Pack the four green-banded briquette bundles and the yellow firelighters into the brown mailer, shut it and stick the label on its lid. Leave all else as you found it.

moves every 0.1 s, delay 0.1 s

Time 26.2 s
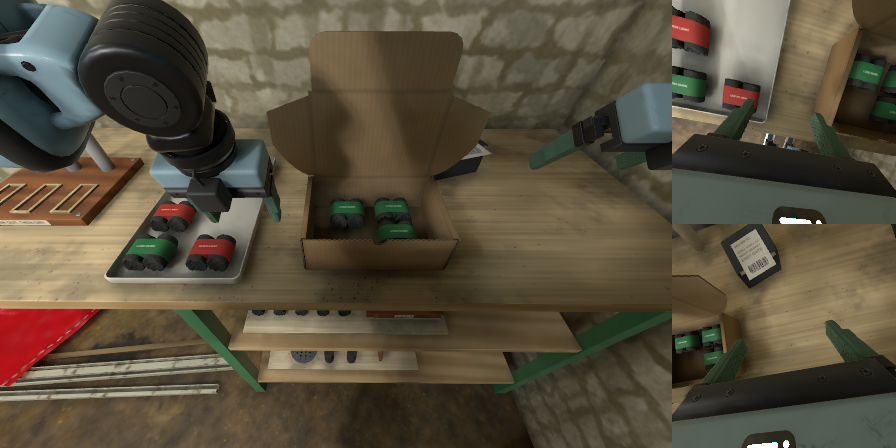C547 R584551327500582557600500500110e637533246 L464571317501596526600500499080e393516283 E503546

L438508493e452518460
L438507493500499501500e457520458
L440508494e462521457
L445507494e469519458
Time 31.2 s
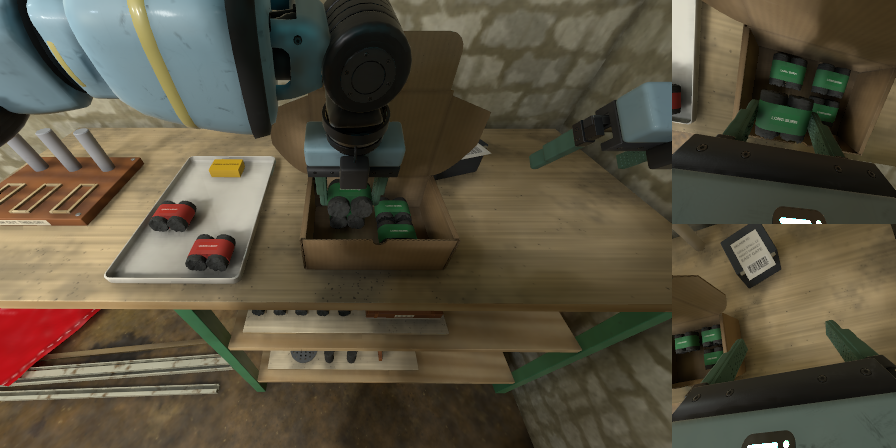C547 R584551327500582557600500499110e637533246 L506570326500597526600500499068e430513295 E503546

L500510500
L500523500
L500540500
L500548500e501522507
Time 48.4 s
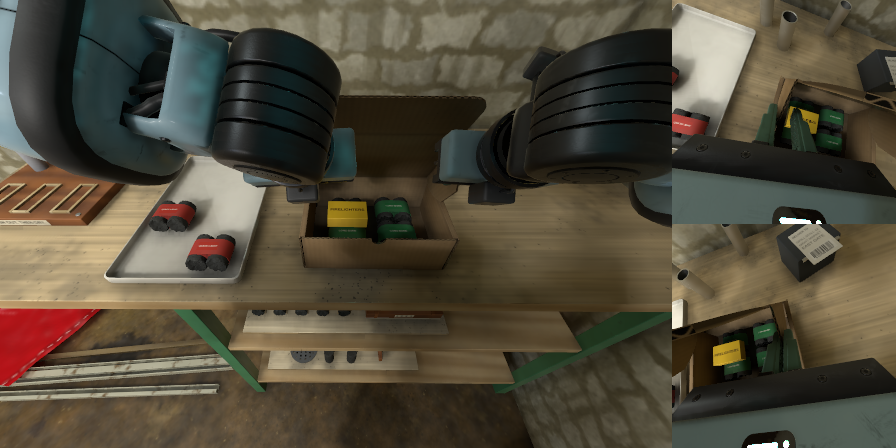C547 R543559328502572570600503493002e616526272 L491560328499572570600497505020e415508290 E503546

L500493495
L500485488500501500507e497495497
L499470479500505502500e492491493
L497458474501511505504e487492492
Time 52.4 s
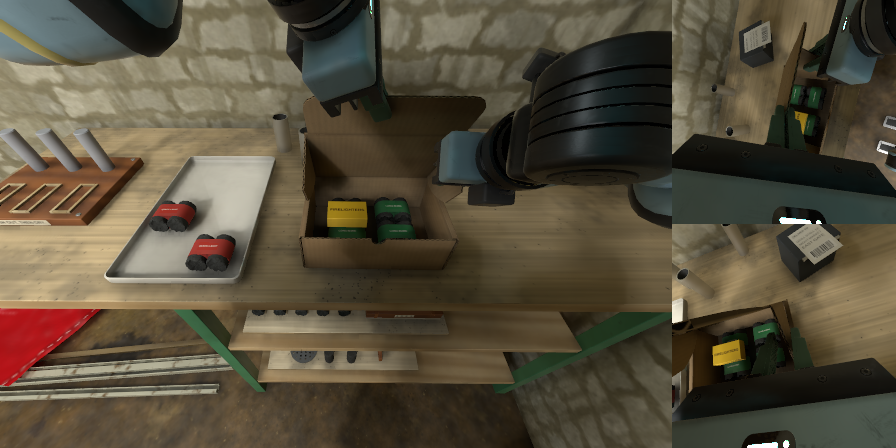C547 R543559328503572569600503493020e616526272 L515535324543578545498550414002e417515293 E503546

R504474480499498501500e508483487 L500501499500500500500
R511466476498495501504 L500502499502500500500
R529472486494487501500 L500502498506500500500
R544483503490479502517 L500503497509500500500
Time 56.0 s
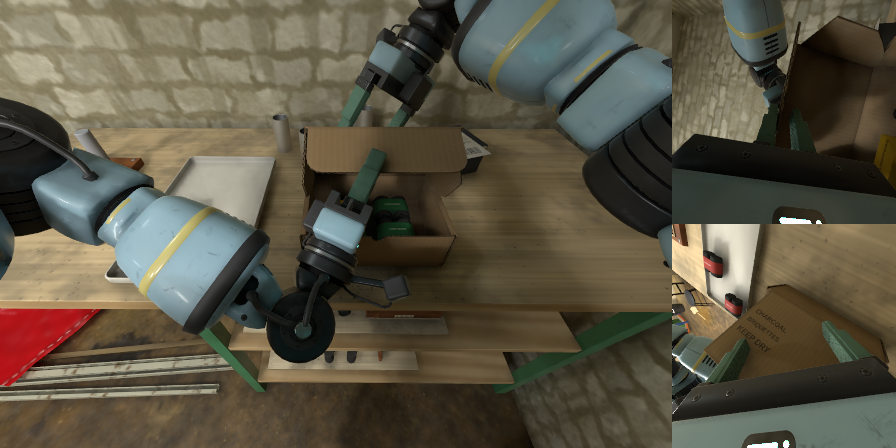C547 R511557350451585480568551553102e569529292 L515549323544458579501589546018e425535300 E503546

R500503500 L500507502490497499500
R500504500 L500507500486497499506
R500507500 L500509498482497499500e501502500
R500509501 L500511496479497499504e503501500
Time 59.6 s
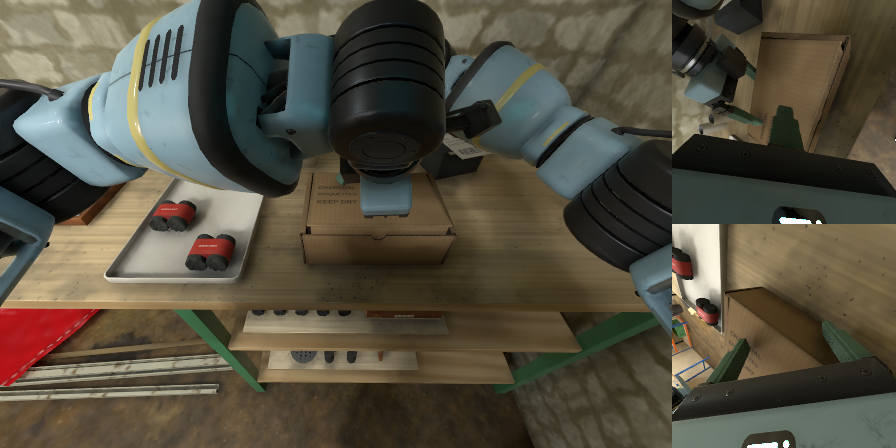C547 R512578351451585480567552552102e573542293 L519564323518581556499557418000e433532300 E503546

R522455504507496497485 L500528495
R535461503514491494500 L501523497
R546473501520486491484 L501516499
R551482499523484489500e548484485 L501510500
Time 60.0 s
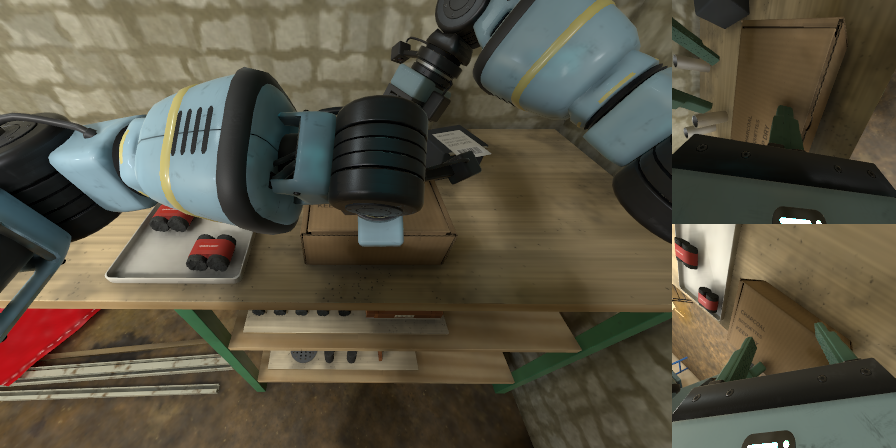C547 R524562352458590489565538566076e578532292 L519574322518580557499558418000e433539301 E503546

R550487498524483489485e549487482 L501503499
R548489499524483489500e548490477 L500492498
R548492500524483489490 L497483497499500500512e497490500
R547495501524483489500 L484471496e485483498
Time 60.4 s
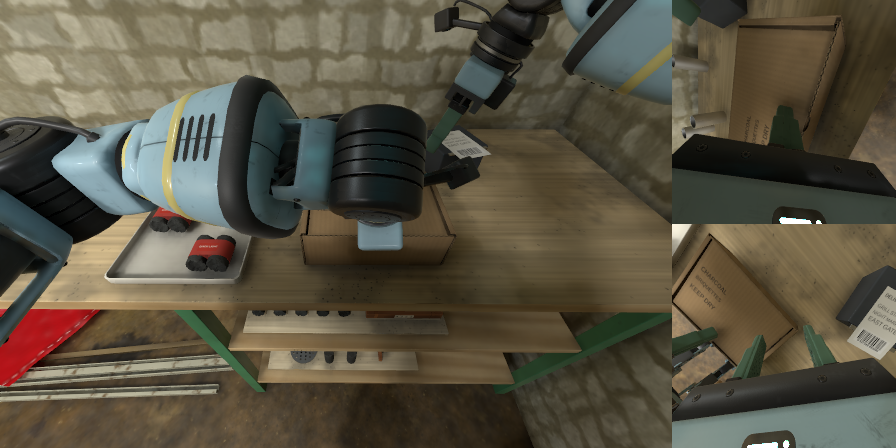C547 R545556351473595515549500587047e599526283 L518573321518581556499557418000e432539300 E503546

R545498502524483490496 L469464495500500500528e473480495
R544507503523484490500 L452473497e455490492
R542513505523484489500 L441483501500500500531e443497487
R539519507524483489500 L436490503e438500481
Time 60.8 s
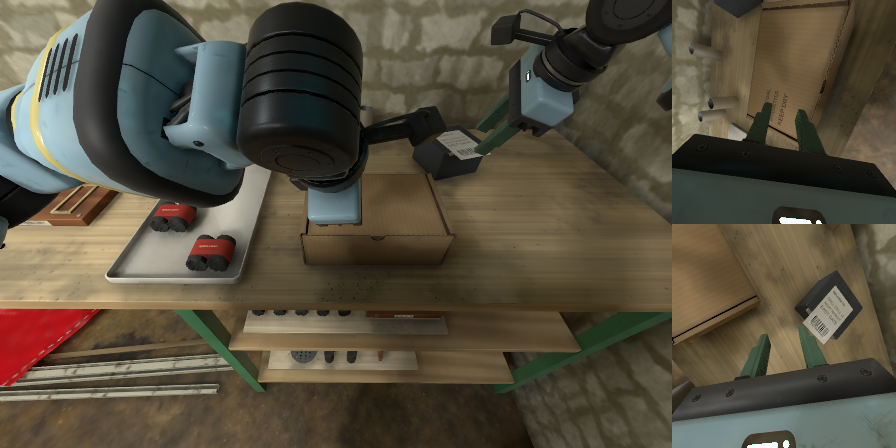C547 R565558353481588543523461589040e618529271 L503562320518581556499557418041e421534299 E503546

R535523509524483490500 L436490502500499500530
R526526514524484490500 L438489502
R515527518522485490500 L443491502500500501514
R505521517517488492500 L456494501
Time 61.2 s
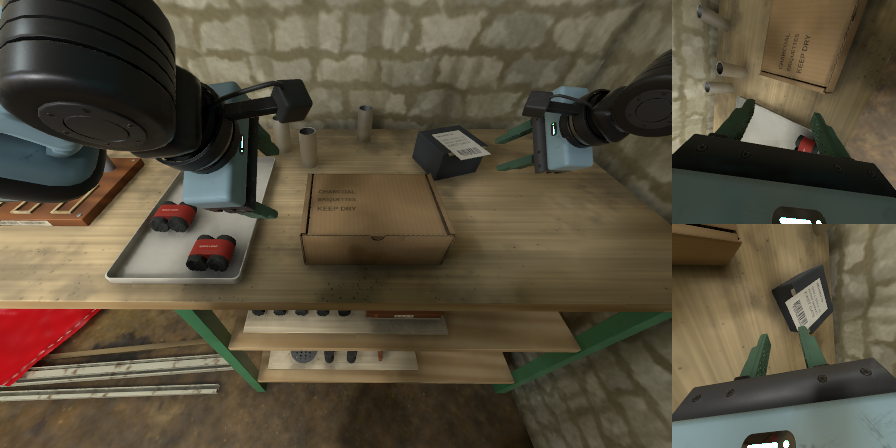C547 R578568358481571568494430571040e631538258 L476557321518580557500558418084e394535289 E503546

R500514513512492495500 L472496501
R499507507507496498500 L487498501
hold
R500500501500500500500 L500500500
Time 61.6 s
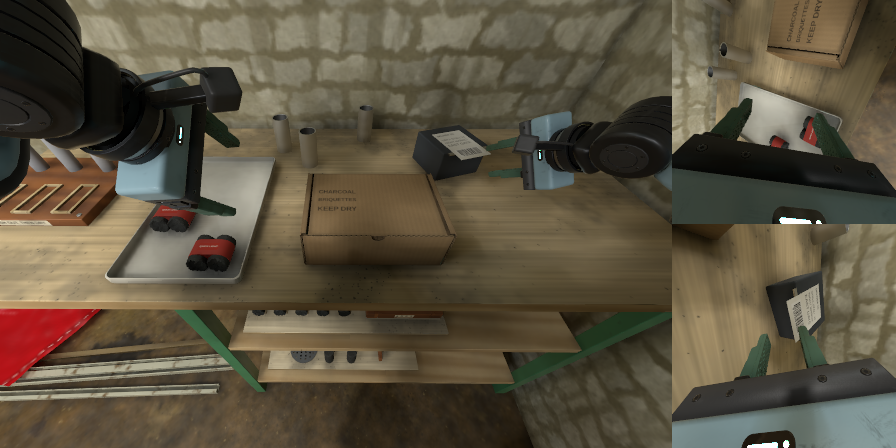C547 R579573362478561576482421559040e632544256 L466555322518581556499558418085e383536281 E503546

hold
hold
R499503507
R498505514
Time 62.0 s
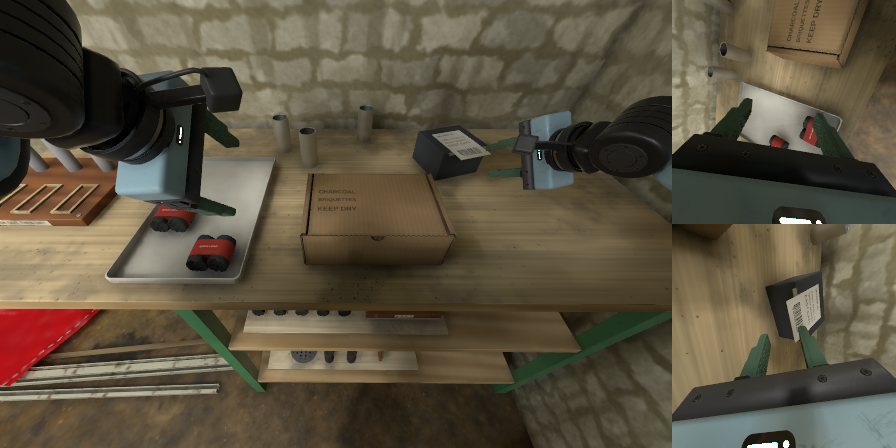C547 R579573363478561576482421559040e632544256 L466555322518581556499557418085e383536281 E503546

R495506522500499500500
R493505526
R494503523500499500500
R495500517500500500484
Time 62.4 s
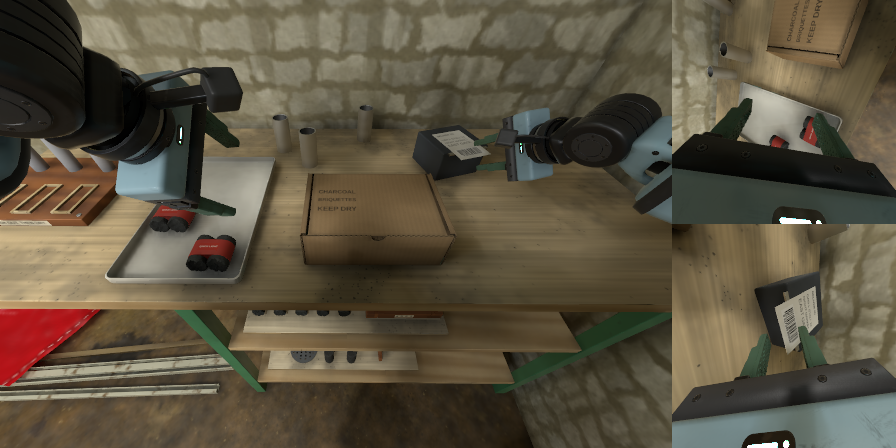C547 R577576372477562575481421559040e628545262 L466555322518581556499557418085e383536281 E503546

R497494509500500500500
R499490503500500500461
R500492501
R500497500
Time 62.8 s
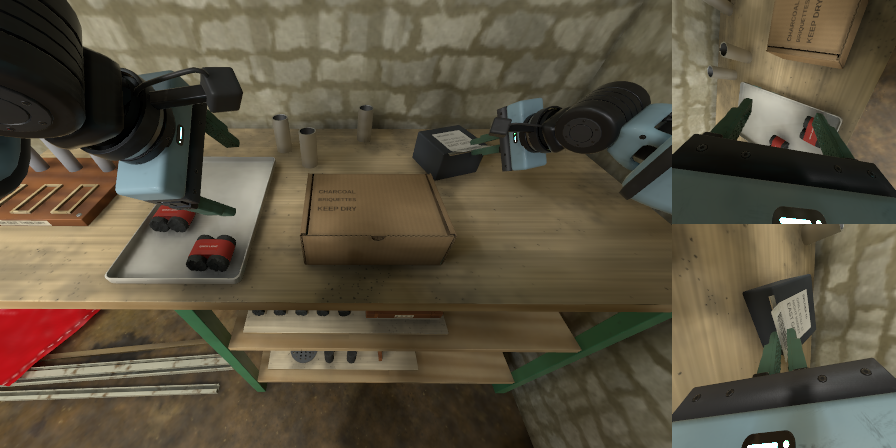C547 R576573376476562575481421559003e624545266 L466555322518581556499558418085e383536281 E503546

hold
hold
R501494498
R501487497
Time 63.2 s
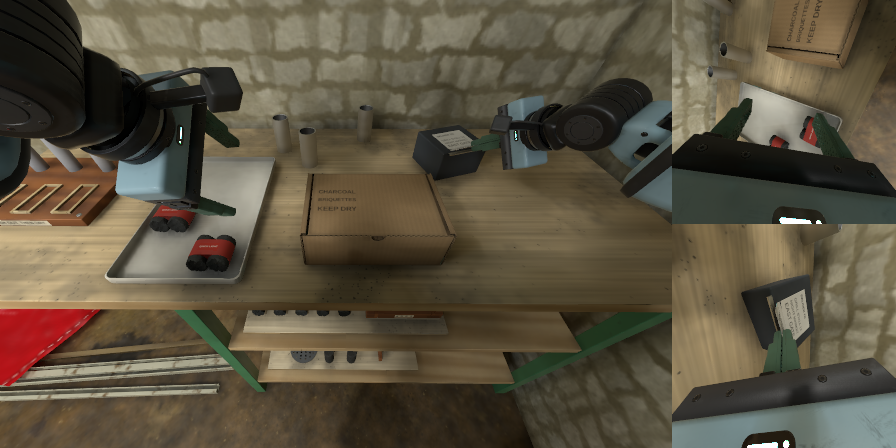C547 R576572376476562575481421559000e624544266 L466555322518581556499557418085e383536281 E503546

R502480494
R502474492
R503470491
R503468489e505484493
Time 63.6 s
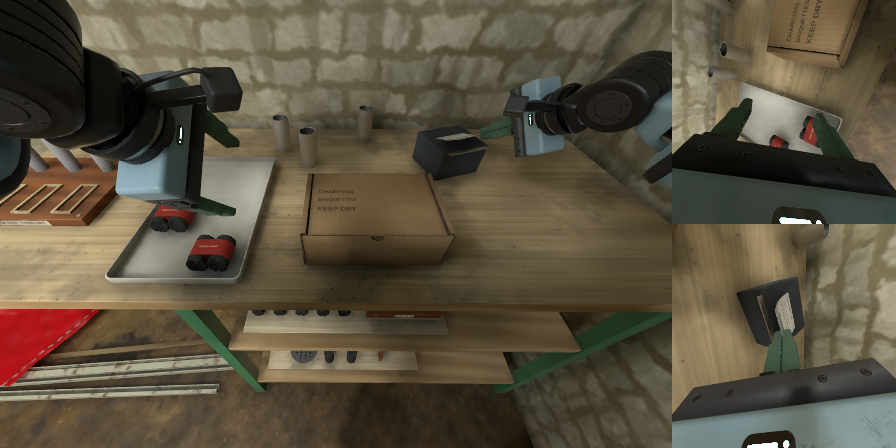C547 R576563373476562575481421559000e625541265 L466555322518581556499557418085e383536281 E503546

R498467484500501500500
R490468480501502500500
R475476474503504501500
R462486468505506501500
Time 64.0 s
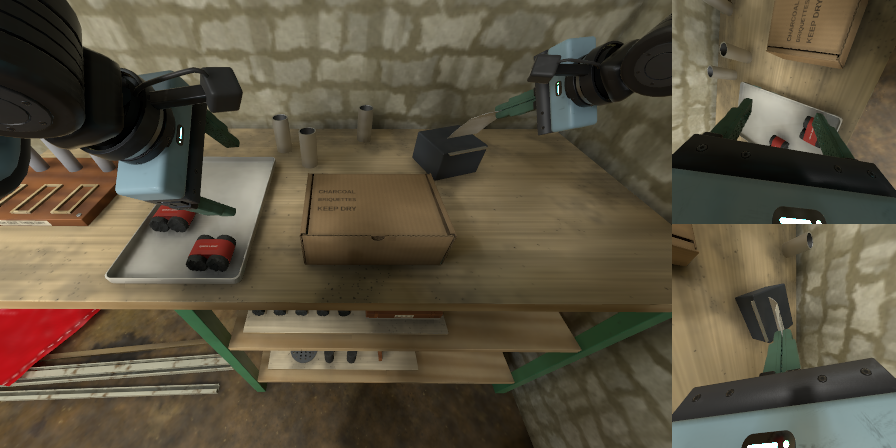C547 R574549366478561576483420558000e627535262 L466555322518581556499557418085e383536281 E503546

R454494465506508501500
R451498465506508501500
R450504466505508501500e484495518
R450509466505508501500e477495524
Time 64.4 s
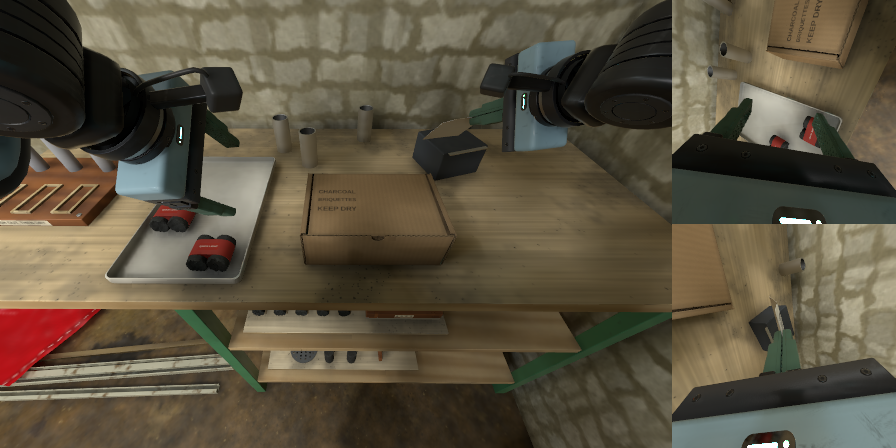C547 R554547351486554583490416553000e626534263 L466555322518581556499557418085e383536281 E503546

R451512466506508501500e471498528 Le500497499
R453514467506508501500e465499532
R457515470505507501500
R463515474504506501500
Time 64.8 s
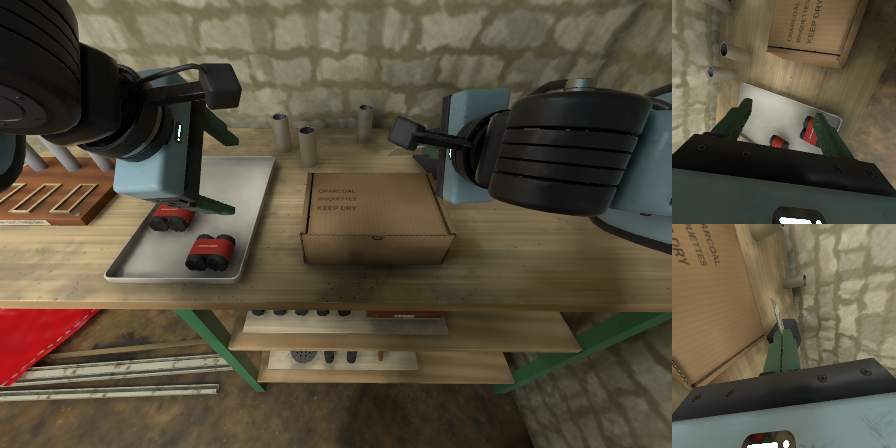C547 R533552336496546589497411546000e614532275 L466555321518581556499557418085e383534281 E503546

R474510482503505501500
R484506489
R493503495501501500500
hold
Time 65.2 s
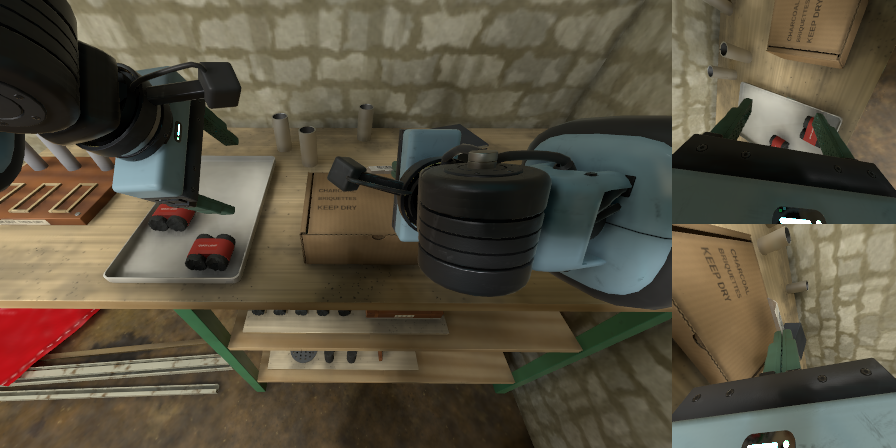C547 R523555329501542591500409542000e600533284 L466555321518581556499558418085e383535281 E503546

R500501500
hold
R500501500
R501507500499500500500
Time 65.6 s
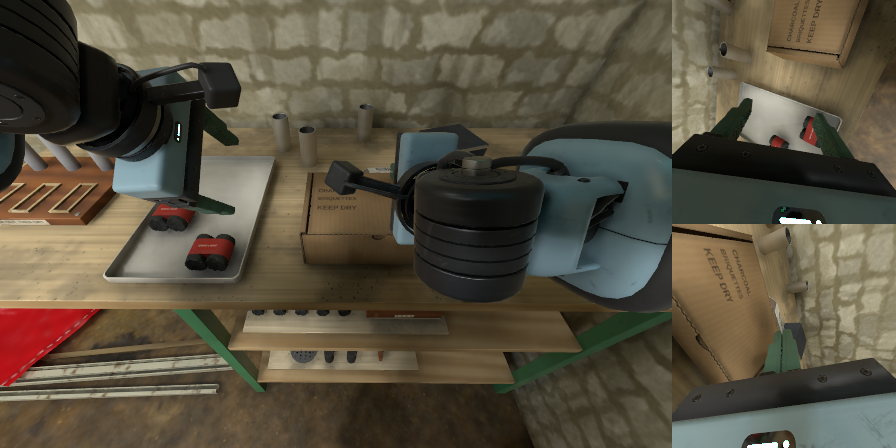C547 R523556329501542591500409542000e599533284 L466555321518581556499557418085e383535281 E503546

R501513500
R501517497495501500500
R501518495491501500500
R501518494487500501500
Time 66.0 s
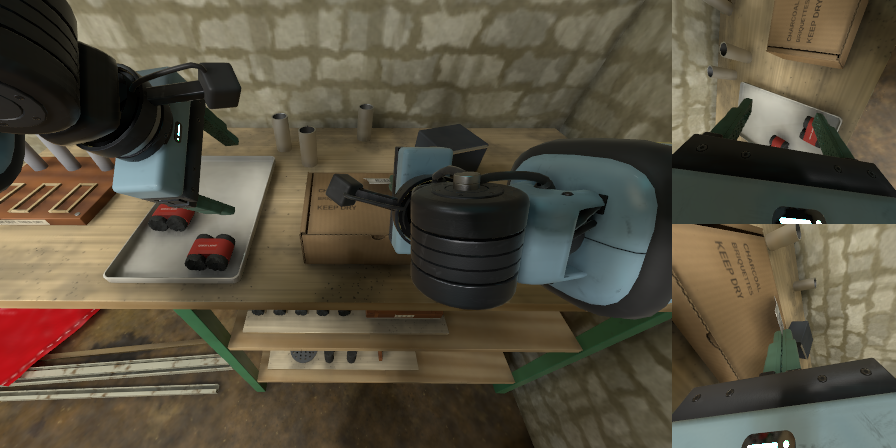C547 R523561328502547588501412547000e599536285 L466555321518581556499557418085e383535281 E503546

R501518495483500501500e501502499
R500515497482500500500e500499500
R499511498483500500500e500497500
R500508499487500500500e500499500
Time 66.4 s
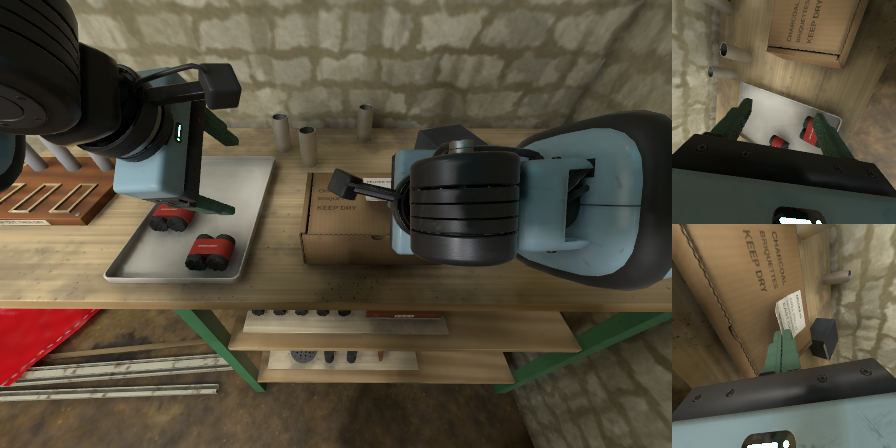C547 R523569326501566575501425566000e600537285 L466555321518581556499557418085e383535281 E503546

R500504499491500500516
hold
hold
hold
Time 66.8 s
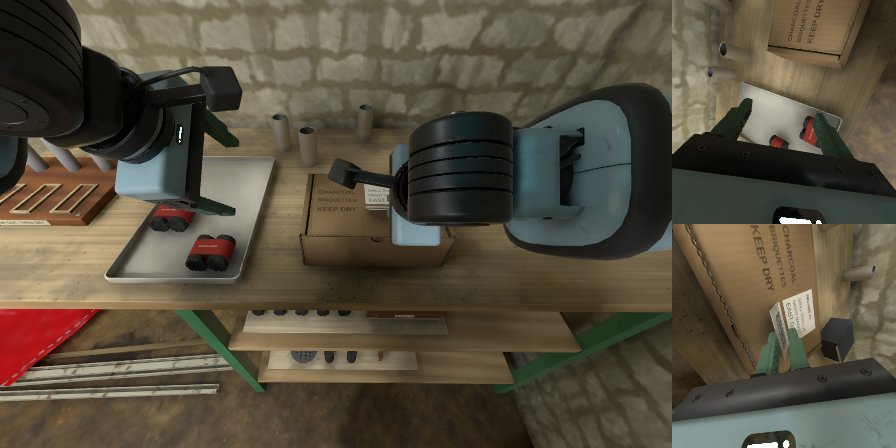C547 R523571326501574567501433574016e599537285 L466555322518581556499557418085e383535281 E503546

hold
R500500495
R500501490
R500501486
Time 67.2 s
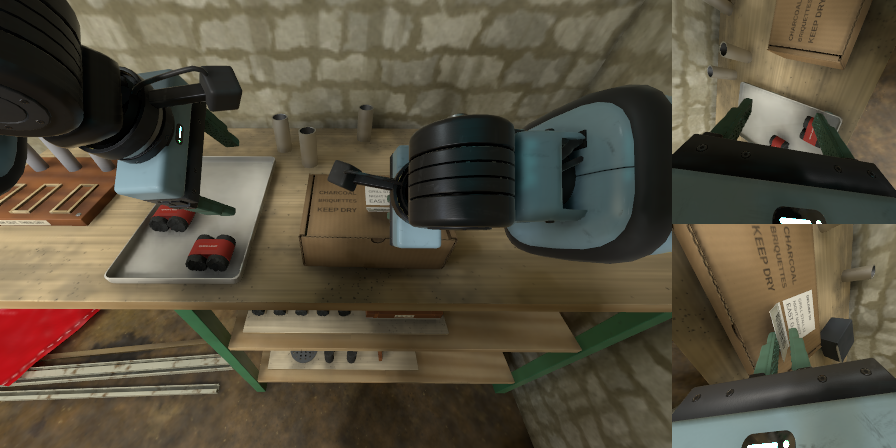C547 R523571325501574567501433574016e599537285 L466555322518581556499557418085e383535281 E503546

R500500484
R500500485
R500500487
R500500492
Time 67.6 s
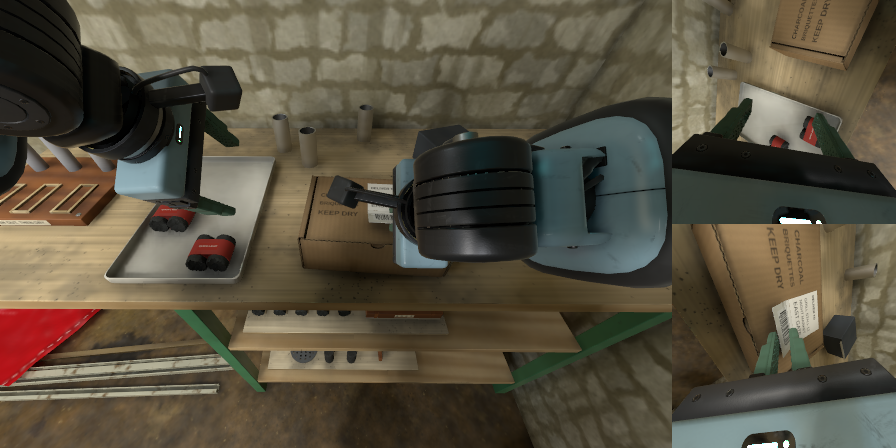C547 R523571318501574567501433574016e600537285 L466555322518581556499557418085e383535281 E503546

hold
hold
hold
R500491500500501500500
R500481503500503500500
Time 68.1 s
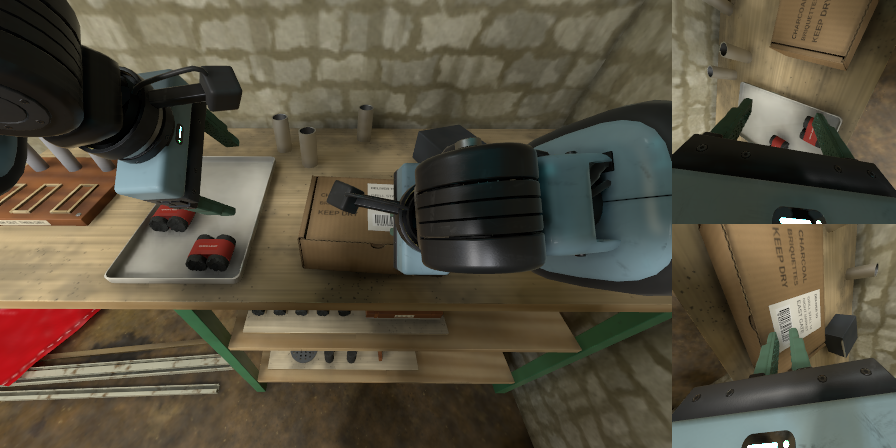C547 R523571317501574567501433574016e599537285 L466555322518581556499557418085e383535281 E503546

R501478519500504500500
R503481537500504500500
R504493550500503500500e497496501
R503505554500501500500
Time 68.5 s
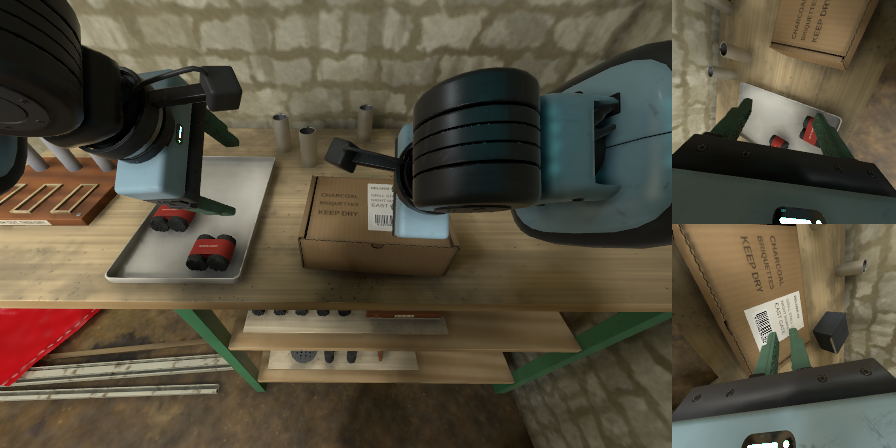C547 R524563325505574567505433574016e598534285 L466555322518581556499558418085e383535281 E503546

R502517543
R502524526
R501525511
R501521503
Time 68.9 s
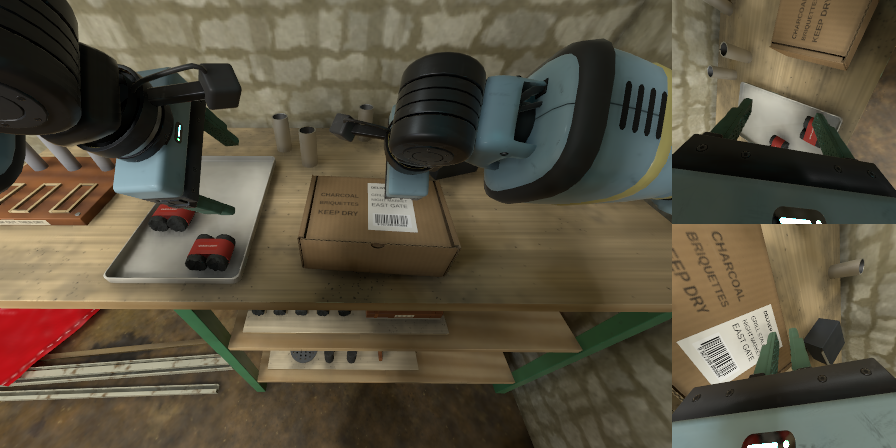C547 R525568343505575566506434575016e596537286 L466555321518581556499558418085e383535281 E503546

R500513500
hold
hold
R500500500
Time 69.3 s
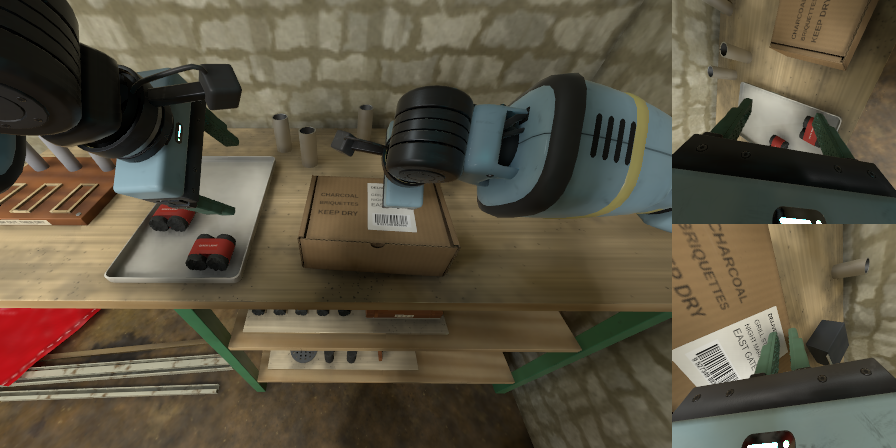C547 R525572344505574567506432573015e596539287 L466555322518581557499558418085e383535281 E503546

R500492497
R499492482
R498496468e503495498
R498506475e504499498
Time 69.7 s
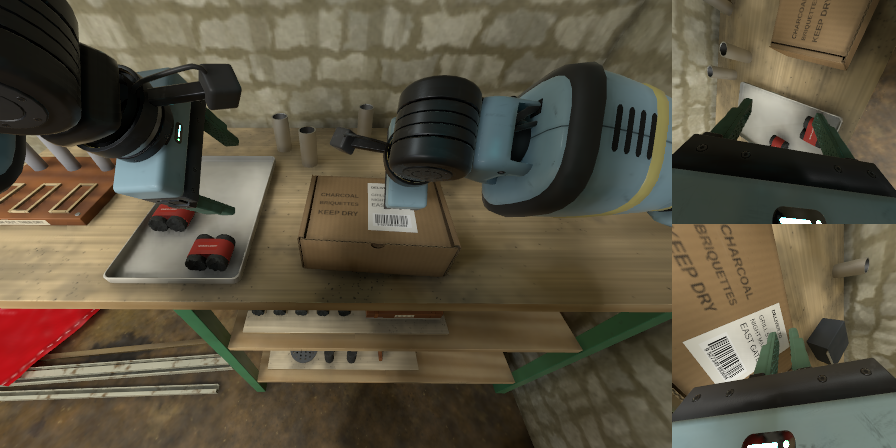C547 R525570339505574567506433574016e597538286 L466555321518581556499557418085e383535281 E503546

R499513491
R500511499
R500504500
R500497500
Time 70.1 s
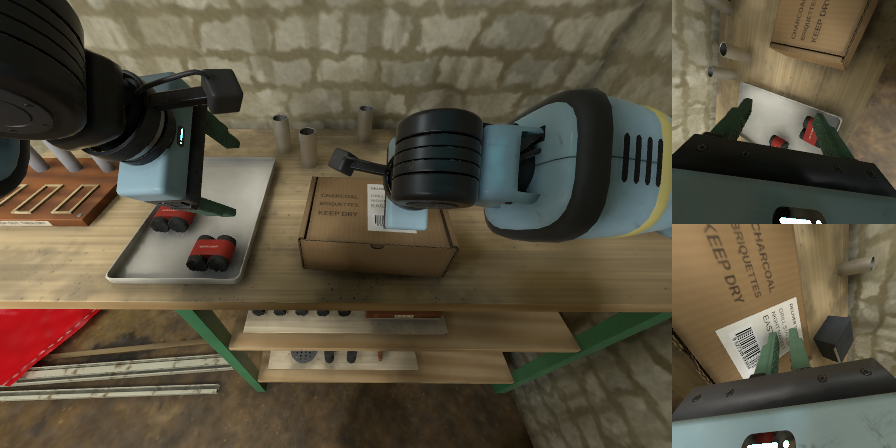C547 R525573335505574567506433574015e598539286 L466556322518581556499557418085e383535281 E503546

R500489498
R499482490
R498483482
R497497479
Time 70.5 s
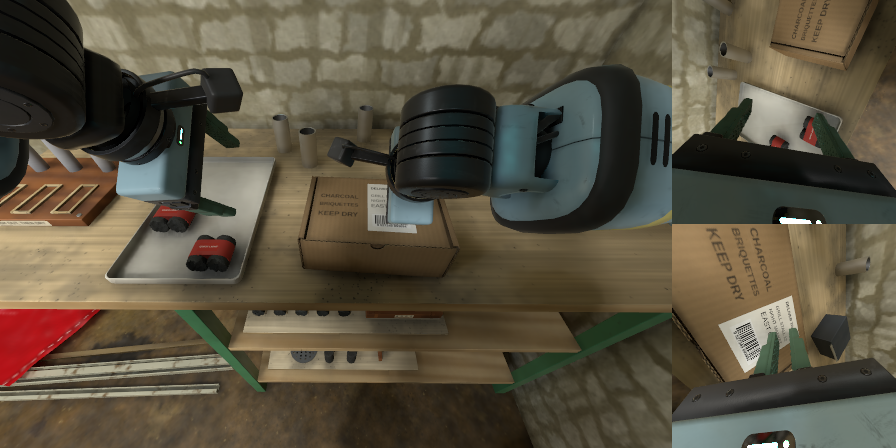C547 R524568331505574567506433574016e597537286 L466556322518581556499557418085e383535281 E503546

R498511481
R499519488
R500520496
R500512500
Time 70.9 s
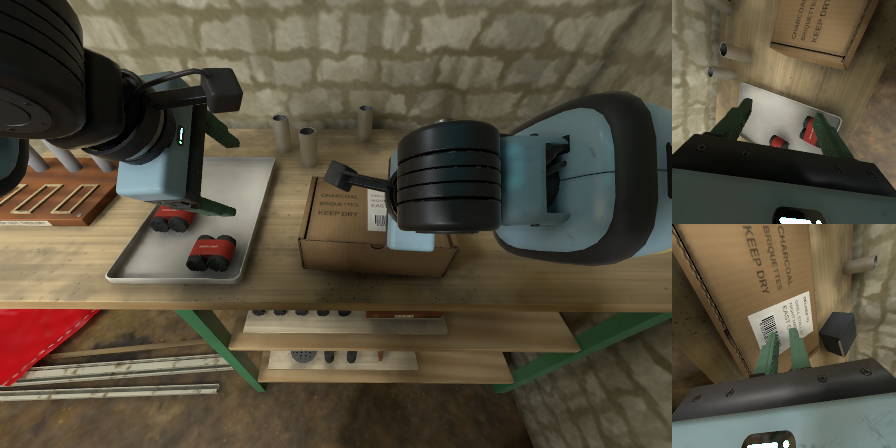C547 R523573325505574567506433574016e597539286 L466556322518581556499557418085e383535281 E503546

hold
R500498501
R500490500e499491500
R500482498e500485499
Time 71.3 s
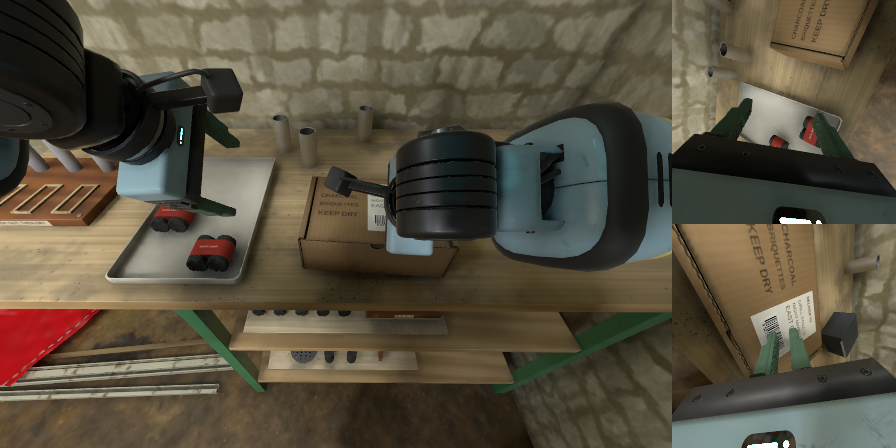C547 R524573325505574567506433574016e597539286 L466556322518581556499557418085e383535281 E503546

R502478496500500500513e501485498
R513472493
R527469489500500500531
R543474487500500500500
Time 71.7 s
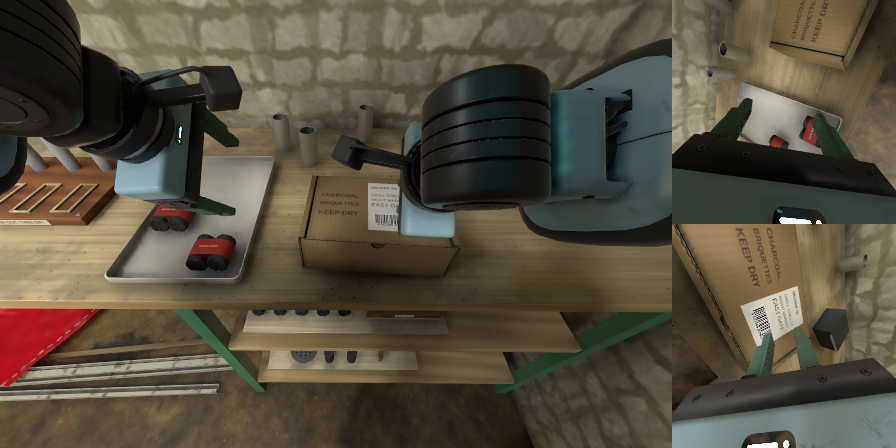C547 R527561322505574567506433574036e599533284 L466555322518581556499557418085e383535281 E503546

R554486487499500500534
R558492489
R554493490500500500517
R540495492
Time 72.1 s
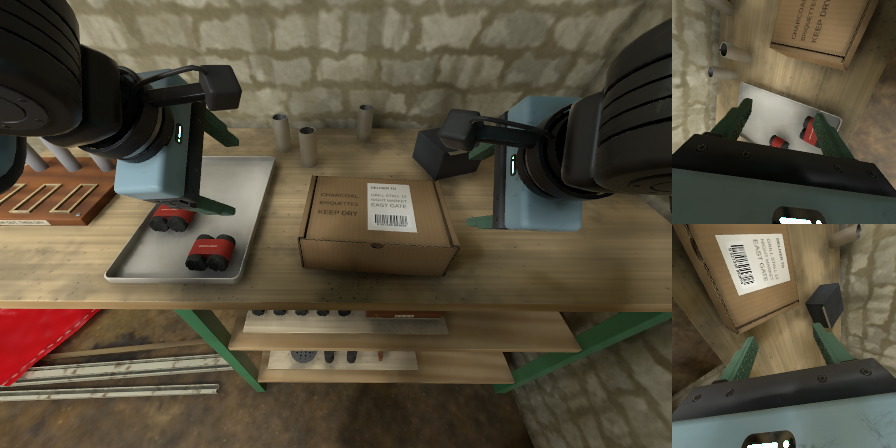C547 R550555317505575566506433574083e619532271 L466555322518581556499558418085e383535281 E503546

R525497494e520501476
R512499498e508497488
hold
hold
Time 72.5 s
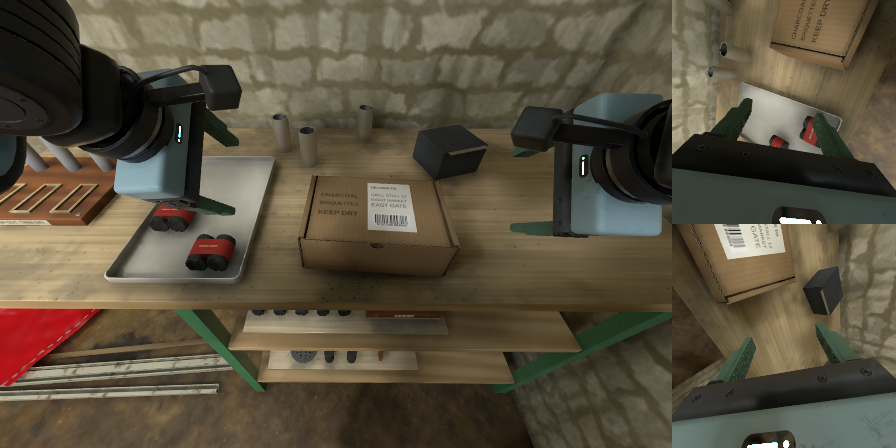C547 R559554315505574567506433574085e629533260 L466555322518581556499558418085e383535281 E503546

hold
hold
hold
hold
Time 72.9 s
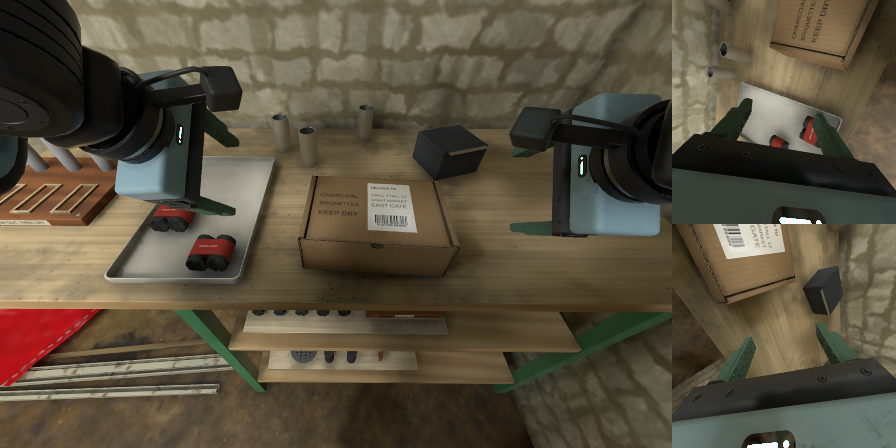C547 R559554315505575566506433574085e629533260 L466555322518581556499557418085e383535281 E503546

hold
hold
hold
hold
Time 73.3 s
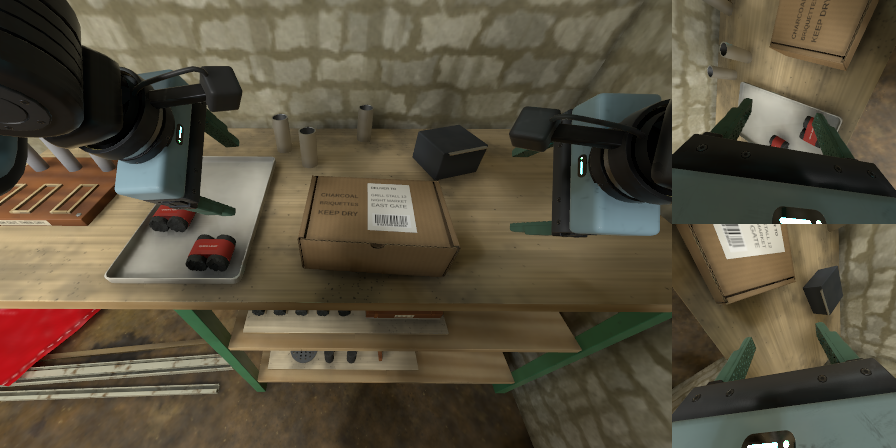C547 R559554315505575566506433574085e629533260 L466555322518581556499557418085e383535281 E503546

done
